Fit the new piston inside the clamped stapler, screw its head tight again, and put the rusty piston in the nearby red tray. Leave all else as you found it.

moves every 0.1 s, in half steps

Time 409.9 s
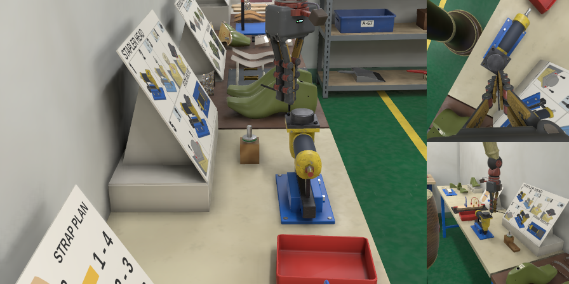C523 R538589526500600500411500453003e587428529

R505498502498630501500
R507496501498630501500
R509496500498628501500
R508496499498620501500
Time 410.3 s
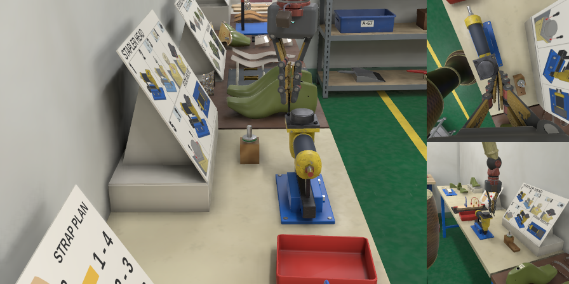C523 R539590526500600500408500539003e587427529

R504496500498580501500
hold
R501498502500506500500
hold
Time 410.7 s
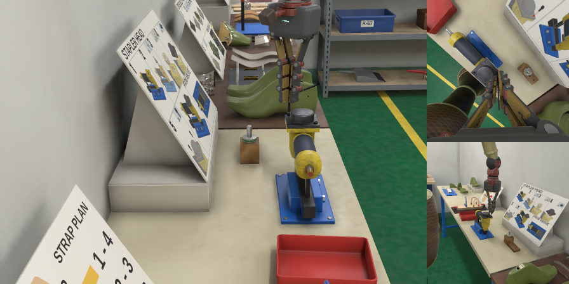C523 R539590526500600500427500569003e588427529

hold
hold
R503502503
R505508502
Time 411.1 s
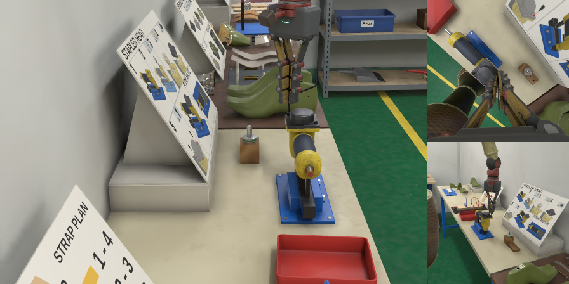C523 R539590526500600500427500569003e587428529

hold
hold
R503498501
hold
hold
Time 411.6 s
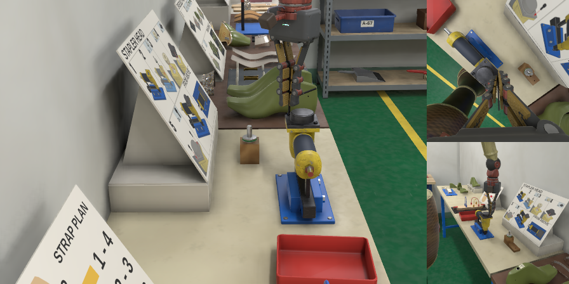C523 R539591526500600500427500569003e587428528

R502496504500452500500
R498496505500402500500
R497496503500374500500
R497496503502372499500
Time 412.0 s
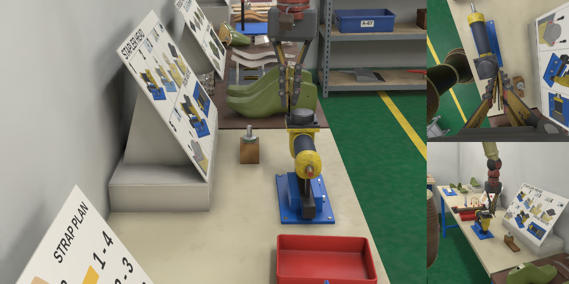C523 R538591526500600499401500512003e586429529

R498496501503370501500
R498496501503370501500
R497496499501370502500
R499496498502372499500
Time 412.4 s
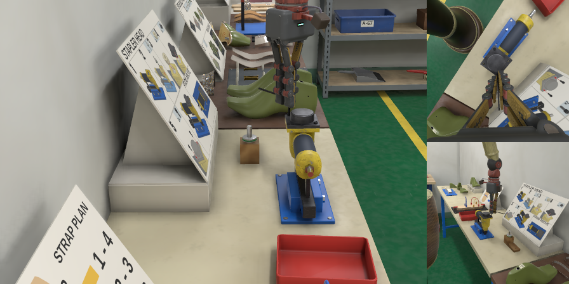C523 R537591526500600500428500430003e586429529

R499496498502372499500
R501496497502370499500
R503496497502370499500
R503496497502370499500
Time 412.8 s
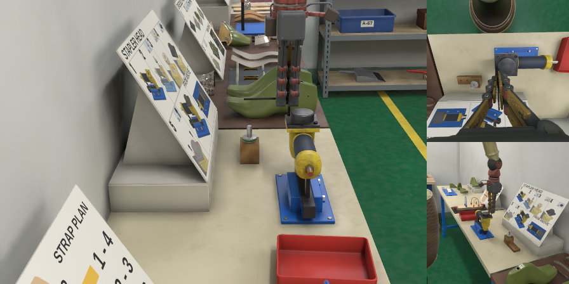C523 R537591525500600500509500400003e586429528

R505496498502370499500
R505496498500372500500
R506496499500372500500
R506496499502370499500
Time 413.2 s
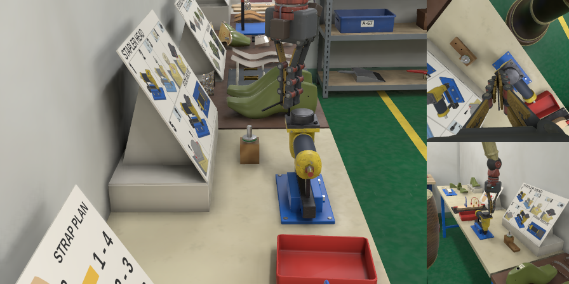C523 R537591524500600500583499444003e587429528

R507496501503370501500
R507496501503370501500
R508496503503372501500
R508496503504370500500
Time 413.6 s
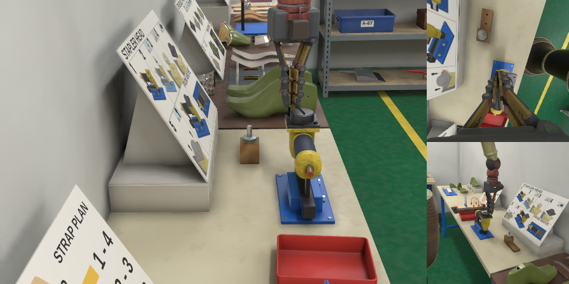C523 R539591523500600500596500529003e587429527

R507496506503370501500
R507496506502370499500
R505496506502372499500
R503494507503380501500
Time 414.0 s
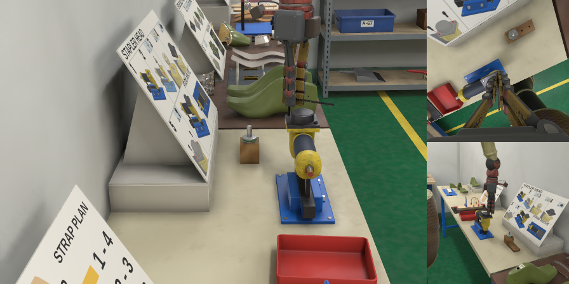C523 R539591524500600500538500593003e588429528

R502490505503420501500
R502486504500474500500
R500488500500542500500
R501492497498594501500
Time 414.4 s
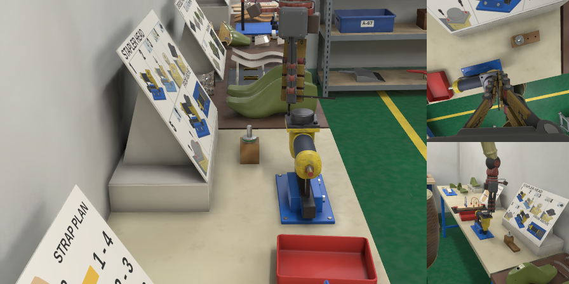C523 R539590524500600500534500594003e589428528

R501496497498622501500
R499496498498628501500
R497498499497630499500
R497498499497630499500
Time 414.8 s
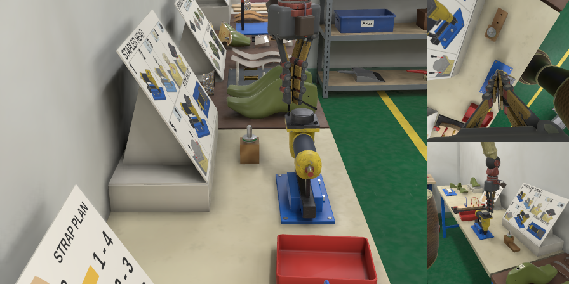C523 R538589524500600500594500534003e589428527

R498498501497628499500
R497496503498628501500
R497496503498628501500
R498496505498628501500
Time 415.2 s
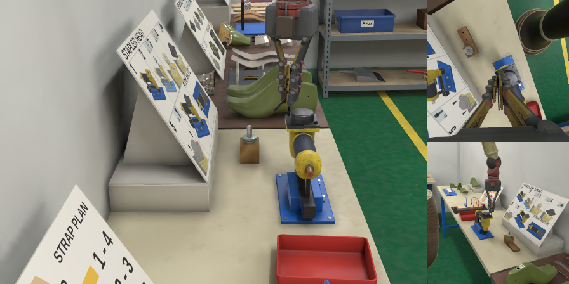C523 R538589524500600500586500449003e588428527

R498496505497628499500
R499496507497630499500
R501498506498630501500
R503498507498630501500
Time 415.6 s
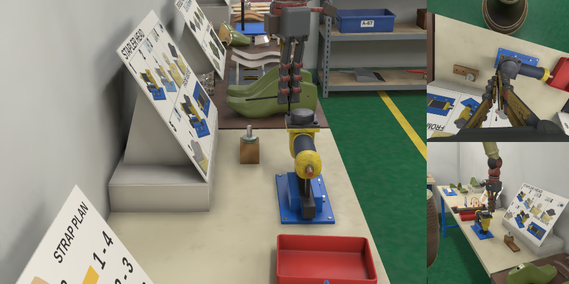C523 R537590525500600500515500401003e588429528

R503496507498628501500
R503496507497628499500
R505496506497628499500
R505498506498630501500
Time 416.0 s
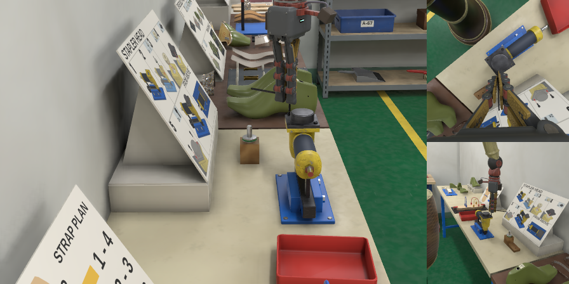C523 R537589526501600500433500426003e588429529

R506496504498630501500
R508496503498628501500
R507496501498628501500
R507498501498628501500
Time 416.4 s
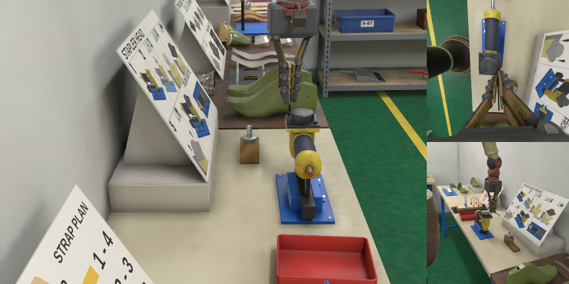C523 R538589526500600500400500505003e589428529

R507498501497630499500
R506496499497620499500
R504496500498580501500
R504496500500534500500
